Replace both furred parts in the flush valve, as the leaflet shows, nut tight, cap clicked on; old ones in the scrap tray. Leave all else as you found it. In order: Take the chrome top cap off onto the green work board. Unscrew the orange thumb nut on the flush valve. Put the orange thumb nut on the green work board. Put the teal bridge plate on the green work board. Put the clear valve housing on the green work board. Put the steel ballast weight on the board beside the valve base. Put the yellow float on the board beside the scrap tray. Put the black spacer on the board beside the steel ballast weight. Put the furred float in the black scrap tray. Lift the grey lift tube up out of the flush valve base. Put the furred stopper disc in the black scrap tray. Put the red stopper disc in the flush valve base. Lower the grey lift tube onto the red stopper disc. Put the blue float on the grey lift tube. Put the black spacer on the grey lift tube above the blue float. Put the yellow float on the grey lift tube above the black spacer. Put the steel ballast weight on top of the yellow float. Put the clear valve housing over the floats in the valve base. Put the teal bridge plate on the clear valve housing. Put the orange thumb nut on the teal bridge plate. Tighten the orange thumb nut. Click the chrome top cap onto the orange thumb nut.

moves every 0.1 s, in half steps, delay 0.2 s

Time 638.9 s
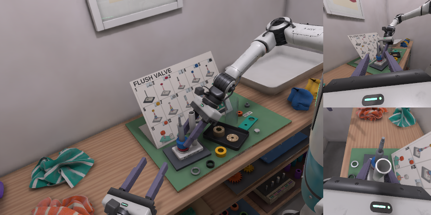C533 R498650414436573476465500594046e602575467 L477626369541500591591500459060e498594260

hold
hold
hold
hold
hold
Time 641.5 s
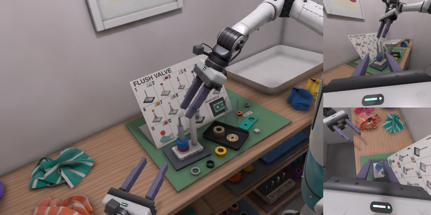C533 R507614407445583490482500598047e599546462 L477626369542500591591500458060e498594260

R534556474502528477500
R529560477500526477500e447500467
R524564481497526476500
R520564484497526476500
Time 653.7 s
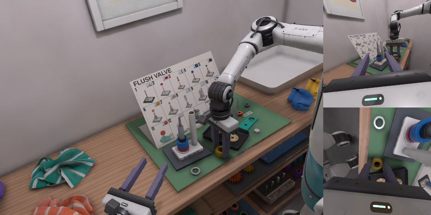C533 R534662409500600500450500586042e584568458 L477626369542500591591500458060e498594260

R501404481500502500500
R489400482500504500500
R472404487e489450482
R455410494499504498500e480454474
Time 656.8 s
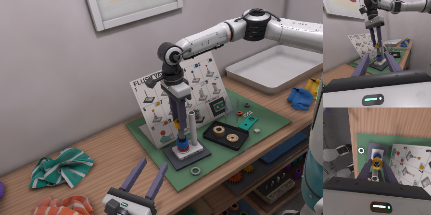C533 R498631414500600500456500590042e568558441 L477626369542500591591500458060e498594260

R500554500
R500532500
R500514500
hold
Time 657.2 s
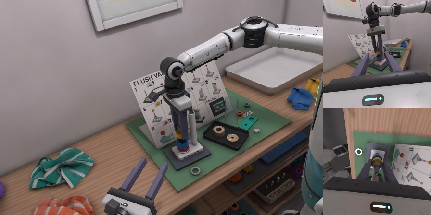C533 R498642414500600500456500590042e567564441 L477626369541500591591500459060e498594260

hold
R500502500500500500511
hold
hold
hold
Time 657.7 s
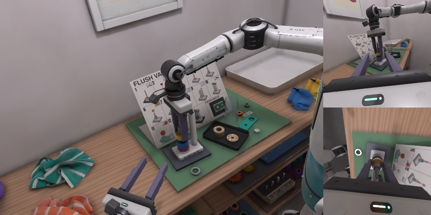C533 R498642414500600500456500590042e567564441 L477626369541500591591500459060e498594260

hold
hold
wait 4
R500482500
R500462500
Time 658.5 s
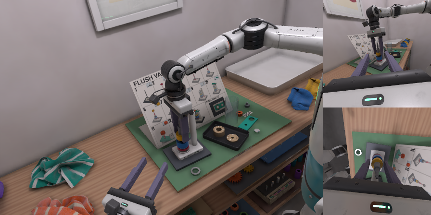C533 R498643414500600500456500590053e567564441 L477626369542500591591500458060e498594260

R500434500
R500412500
R500400500e506446492
R501402498499498498496e505446486
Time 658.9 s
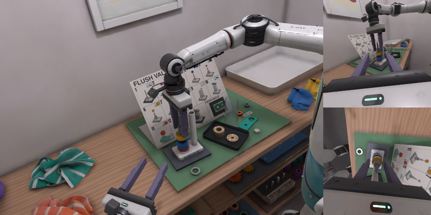C533 R498632414500600500456500590053e568558441 L477626369542500591591500458060e498594260

R506426484499488498500
R512456468500476500500
R516492454500468500500
R519522447500464500500
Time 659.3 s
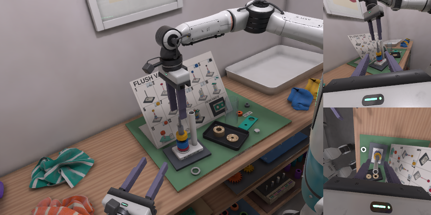C533 R499614412500600500451500587053e569549439 L477626369542500591591500458060e498594260

R519544447500464500500
R516552454500464500500
R514558461499464498500
R512564468499464498500
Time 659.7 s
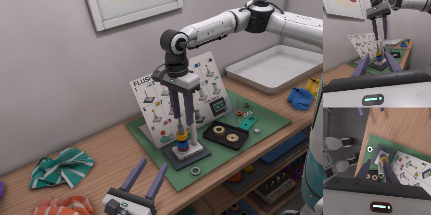C533 R503619401500600500430500571049e568552438 L477626369542500591591500458060e498594260

R509566473498464501500
R508566477498464501500
R507568481500464500500
R504570484500464500500
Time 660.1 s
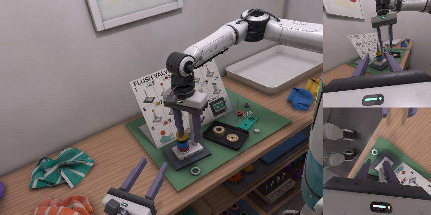C533 R505635393500600500411500546049e565559438 L477626369542500591591500458060e498594260

R503570489500464500500
R504570493501464502500
R502568493501466502500
R501564496500468500500
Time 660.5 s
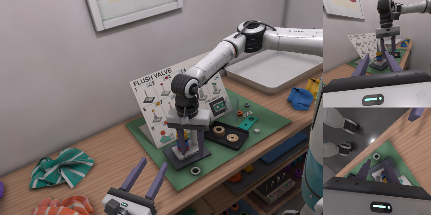C533 R506648391501600500403500523049e564568436 L477626369541500591591500459060e498594260

R499548498500476500500
R500532500498484501500
R502514499500492500500
R500504500500498500500
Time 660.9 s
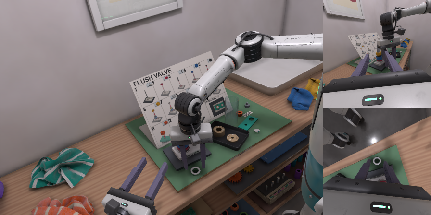C533 R506661390500600500400500502049e563574435 L477626369541500591591500459060e498594260

hold
hold
R500508500
R500516500
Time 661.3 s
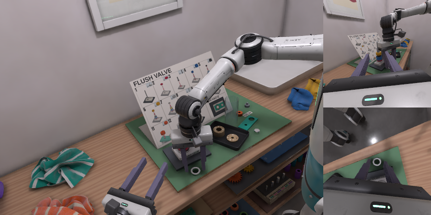C533 R506662390500600500400500499049e563574435 L477626369541500591591500459060e498594260

R500518500
R500516500
R500512500
hold
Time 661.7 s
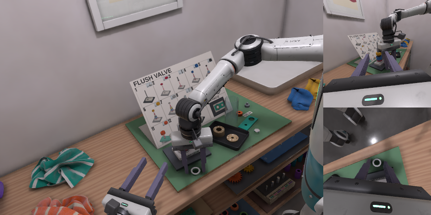C533 R506665390500600500400500499049e563576434 L477626369541500591591500459060e498594260

hold
R500498500500500500482
hold
R500500500
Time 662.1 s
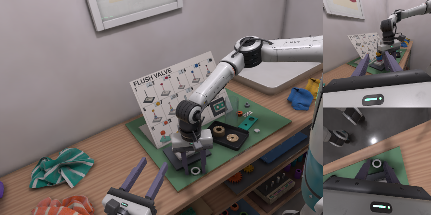C533 R506666390500600500400500499049e563576434 L477626369542500591591500458060e498594260

hold
hold
hold
hold
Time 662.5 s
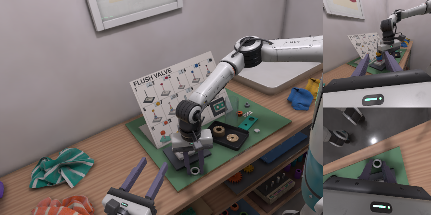C533 R506666390500600500400500499034e563576434 L477626369542500591591500458060e498594260

hold
R500488500500504500500
R500472500500508500500
R501452502500518500500
R501438502500528500500
R497430505500534500500
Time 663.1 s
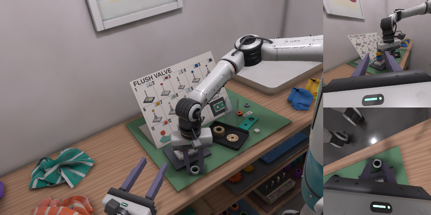C533 R507662390500600500400500504034e563573435 L477626369542500591591500458060e498594260

R496430507500534500500
R496430509500534500500
R497430511500536500500
R496430516499536498500e507456502
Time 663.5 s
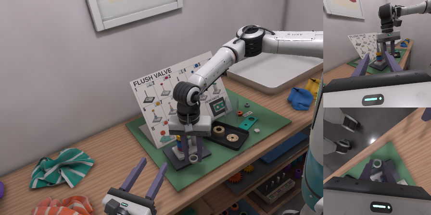C533 R506647391500600500404500529034e565565437 L477626369542500591591500458060e498594260

R493430519499534498500
R490432524500534500500
R491434527500534500500
R491438534500534500500
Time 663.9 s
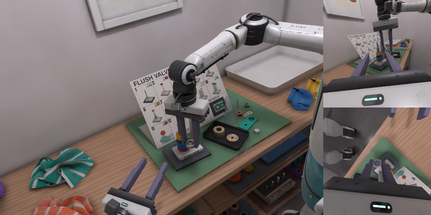C533 R505631395500600500415500553034e566556438 L477626369542500591591500458060e498594260

R487442537500534500500
R485448544500536500500
R481456551502536499500
R481478553502534499500
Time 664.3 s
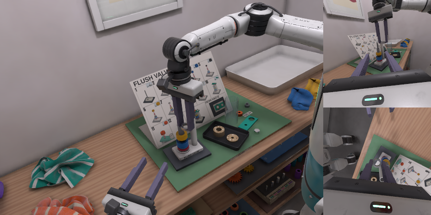C533 R502618402500600500432500574034e569550439 L477626369541500591591500459060e498594260

R482500548500530500500
R489516534500522500500
R495522514500514500500
R499514502
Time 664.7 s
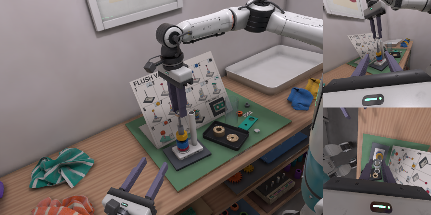C533 R498614413500600500453501588034e569550439 L477626369541500591591500459060e498594260

hold
hold
R500514500
R498530501
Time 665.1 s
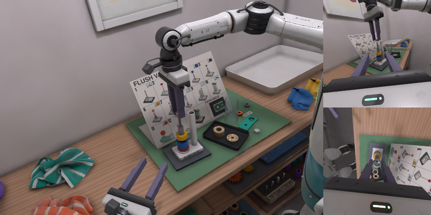C533 R498617414500600500456500590034e569551440 L477626369541500591591500459060e498594260

R498548501500502500500
R500556500
R502550499
R499538498
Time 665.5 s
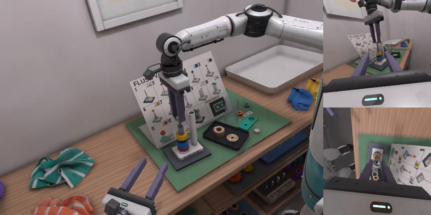C533 R498625414500600500457500590034e568556441 L477626369541500591591500459060e498594260

R500538500
R500540500
R500534500
R500524500
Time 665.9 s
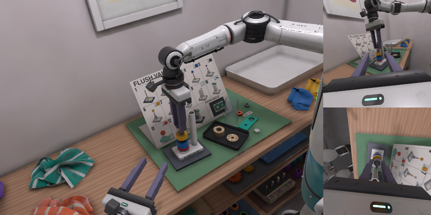C533 R498634414500600500457500590034e568560441 L477626369541500591591500459060e498594260

R500512500
hold
hold
R500502500500500500510
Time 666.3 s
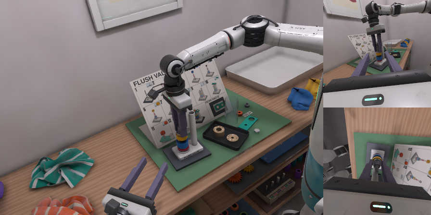C533 R498638414500600500457500590034e568562441 L477626369541500591591500459060e498594260

hold
hold
hold
hold
R500498500
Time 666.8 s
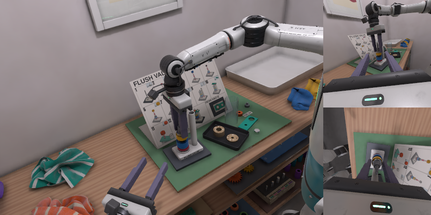C533 R498638414500600500457500590044e568562441 L477626369542500591591500458060e498594260

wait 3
R500482500
R500462500
R500432500
R500410500500500500528
R502412501
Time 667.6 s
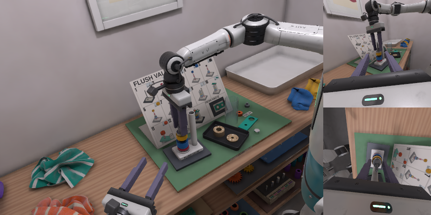C533 R498633414500600500457500590044e568558441 L477626369542500591591500458060e498594260

R510432508
R534466526500498500500
R558494544500496500500
R576510558e569494568
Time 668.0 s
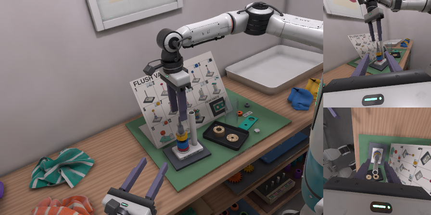C533 R500616415500600500457500590072e572551444 L477626369542500591591500458060e498594260

R584516564499498498500e579494568
R586520563499496498500e582504563
R584524564
R584524564501496498500
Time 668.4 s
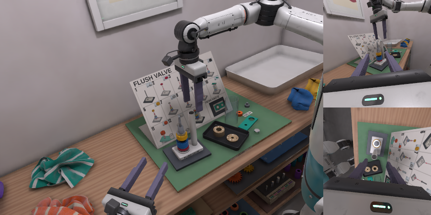C533 R519619430499600500454500589072e589550458 L477626369542500591591500458060e498594260

R586524563
R584526564499496498500
R583530562
R581532561499498498500
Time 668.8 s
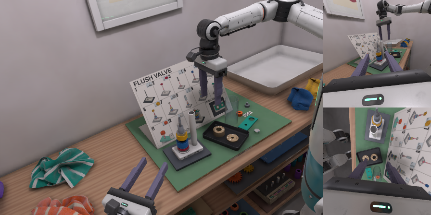C533 R535623442500600500452500588072e609554468 L477626369542500591591500458060e498594260

R575534554500496500500
R555530541e562514508
R532526524
R513514511501500498500
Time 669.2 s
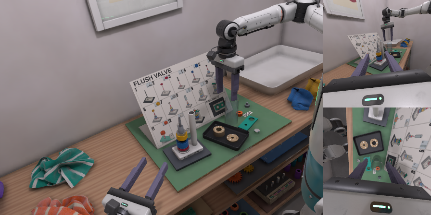C533 R552630454499600499450500586072e627559472 L477626369542500591591500458060e498594260

hold
hold
hold
R498516501
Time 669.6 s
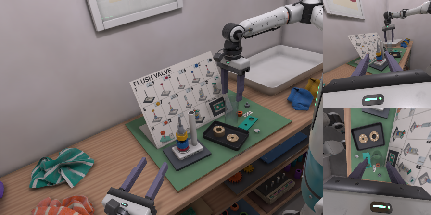C533 R555633457500600500450500586072e629560472 L477626369541500591591500459060e498594260

R499534498
R499540498
R499534498
R500520500
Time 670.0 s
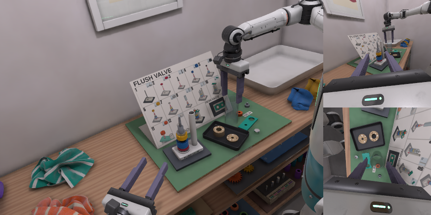C533 R555638456500600500450500586072e628562472 L477626369541500591591500459060e498594260

hold
R500502500
R500500500500500500483
hold
hold
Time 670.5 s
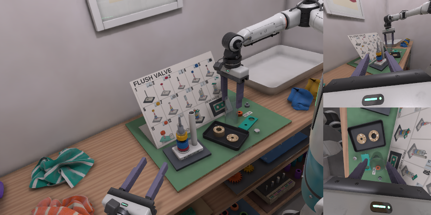C533 R555641456500600500450500586072e628563472 L477626369541500591591500459060e498594260

R500500500
hold
hold
R500482500
R497460497
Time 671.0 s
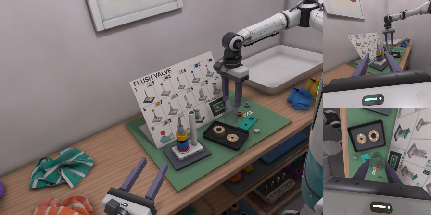C533 R555641456500600500450500586056e628563472 L477626369541500591591500459060e498594260

R487434489
R472414481500502500500e471464493
R454414467e449458489 L500500500
R440422454500502500500e436458485
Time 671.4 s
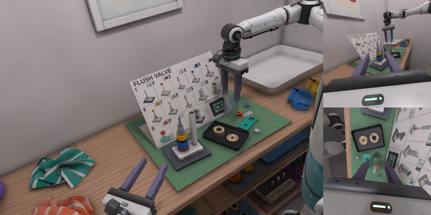C533 R552628454500600500450500587056e625558472 L477626369541500591591500459060e498594260

R434428448500504500500e423458478
R432430448
R430432449500502500500
R430432449500502500500
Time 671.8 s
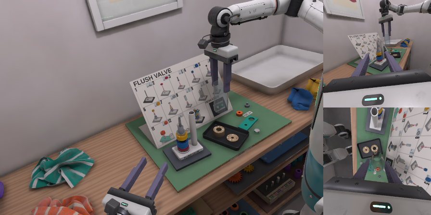C533 R538611444500600500452500588056e609549467 L477625369541500591591500459060e498594260

R430432449
R429434447501502502500
R429438445501504502500
R426446444
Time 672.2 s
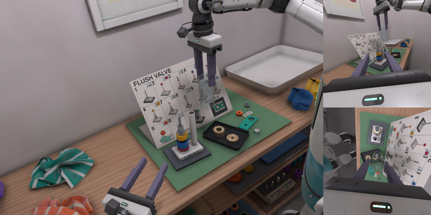C533 R522596432500600500453500589056e592541457 L477626369541500591591500459060e498594260

R421452441500502500500
R422462443500502500500
R432488450501502502500
R446516463
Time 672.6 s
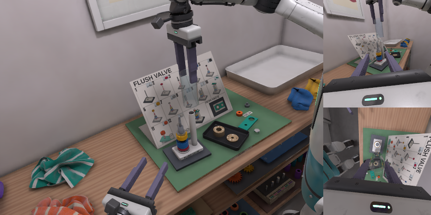C533 R506586419501600500455501589056e575537439 L477626369541500591591500459060e498594260

R468534482501502502500
R486538494
R498524499
R500508500
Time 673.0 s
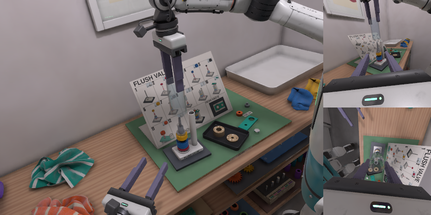C533 R498591414501600500456500590056e569540433 L477626369541500591591500459060e498594260

hold
hold
R501516502
R501538502
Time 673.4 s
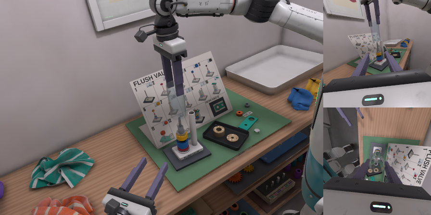C533 R498593414500600500456500590056e569540433 L477626369541500591591500459060e498594260

R501564502e503520518
R500582500
R500588500
R500588500
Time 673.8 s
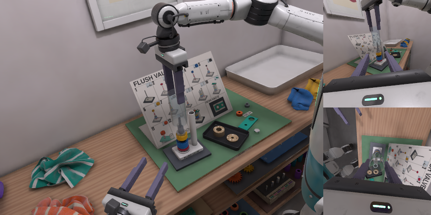C533 R498605414500600500456500590056e569545437 L477626369542500591591500458060e498594260

R500582500
R500574500
R500566500
R500558500
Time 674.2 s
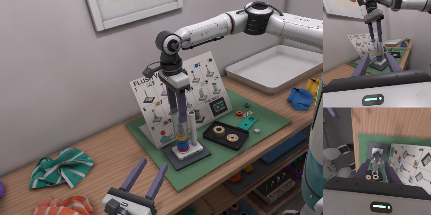C533 R498625414500600500456500590056e568553440 L477626369541500591591500459060e498594260

R500544500
R500530500
R500514500
R500504500
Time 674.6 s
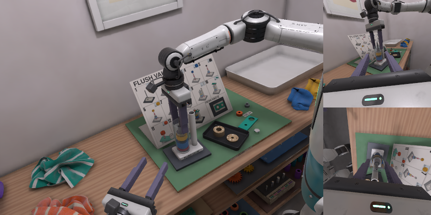C533 R498634414500600500456500590056e568558441 L477626369541500591591500459060e498594260

hold
hold
R500502500500500500511
hold
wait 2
